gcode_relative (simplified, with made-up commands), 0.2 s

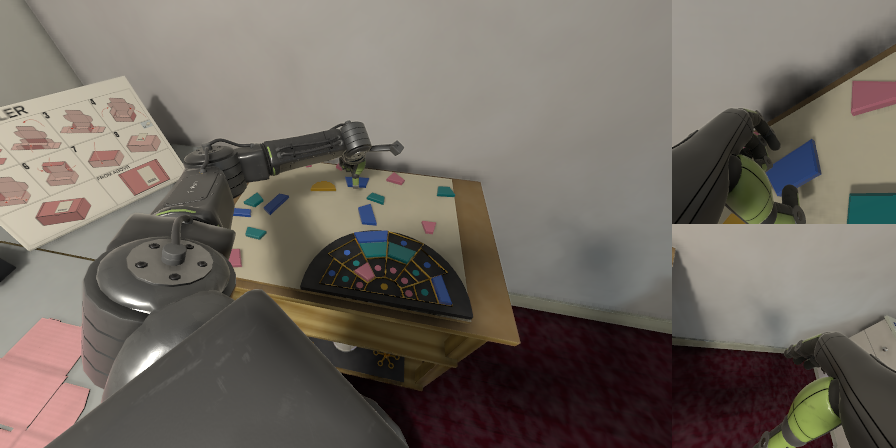R 520 -205 257, 0 0 -100, 100 0 0, 96, tips 15 -12 123, 21 106 124, 4 106 125, -13 107 122, -28 104 102. L 567 448 28, 0 1 -100, -76 -65 0, 26, tips 16 -18 107, 16 -76 107, 6 -43 74, -10 -40 66, -21 -39 59. Base. Head 44 49. Camera 78 56 536, 47 46 -75, 70 -72 0

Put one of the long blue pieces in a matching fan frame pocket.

T2 G91 G1 X1.4 Y-1.6 Z-10.5 A0.0 B0.0 C0.0 S26.5
